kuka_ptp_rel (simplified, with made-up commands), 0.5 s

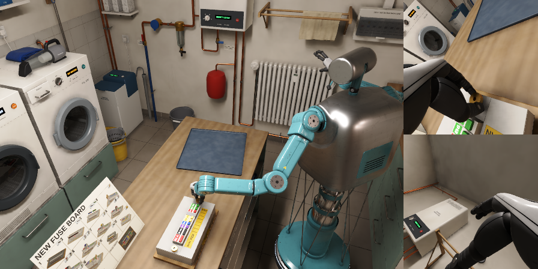R joints 38 61 -35 135 -29 -50 63, 529 -257 1295, 97 -11 -22, 25 32 91, 96, tips 15 -12 123, 21 106 124, 4 106 125. L joints -34 43 73 69 80 -75 -59, 137 728 936, 0 0 -100, -99 -14 0, 9, tips 17 -30 124, 16 -64 125, 6 -45 63. Torso joints 387. Base. Camera -770 1082 2014, 75 -32 -58, -41 -91 -3

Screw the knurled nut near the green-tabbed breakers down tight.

R: PTP_REL {A1 0.08, A2 -0.07, A3 -0.07, A4 0.04, A5 0.05, A6 -0.08, A7 -0.13}
L: PTP_REL {A1 0.13, A2 0.18, A3 -0.07, A4 -0.44, A5 0.04, A6 0.03, A7 -0.23}
L: GRIP(21.1)
L: SET_thumb({thumb_x -0.7, thumb_y 12.5, thumb_z 1.3})
L: SET_index({index_x -0.5, index_y -11.6, index_z 1.3})
L: SET_middle({middle_x 0.0, middle_y 1.6, middle_z 6.6})
